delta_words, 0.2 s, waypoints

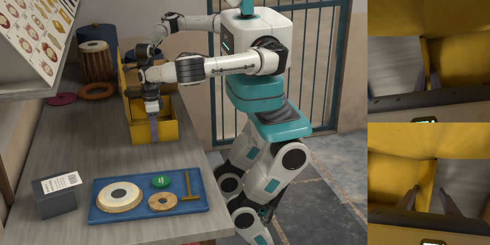R -196 767 1640, 1 100 0, -15 0 99, 67. L -163 781 1398, -1 100 -1, -15 1 99, 9. Base. Camera 803, -3 46 89, 100 6 0

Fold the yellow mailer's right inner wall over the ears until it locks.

R left 1 down 1 tipaway 0 close 40 L right 1 down 10 away 2 tipright 1 close 9 B500500500
